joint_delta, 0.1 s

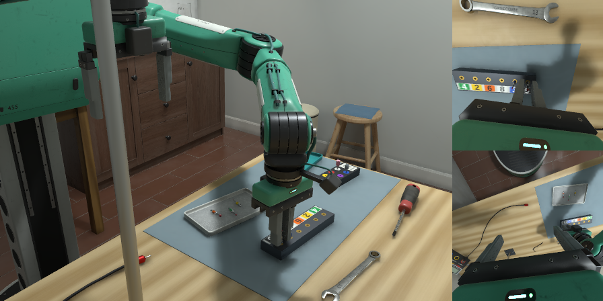R joints 106 20 -88 91 -75 97 -109, 577 -29 318, 0 0 -100, 0 100 0, 110. L joints 78 27 -88 70 81 -83 -141, 715 177 40, 0 0 -100, -7 -100 0, 16. Torso joints 615. Camera 1142 -358 519, -67 62 -41, 68 73 -1

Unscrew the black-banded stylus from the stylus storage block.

L501500499500501500347500
